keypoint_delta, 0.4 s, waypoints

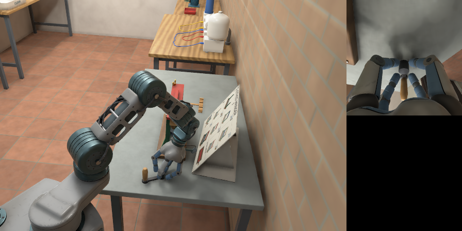R 3 902 913, -35 93 -13, -36 -27 -89, 40, tips 0 -29 157, 29 0 158, 0 29 157, -29 0 157. Base. Camera 1693, 3 55 83, 100 -5 0

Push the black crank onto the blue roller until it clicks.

R500505500497499494502503507t500505500i495500500m500495500r505500500 B500500500
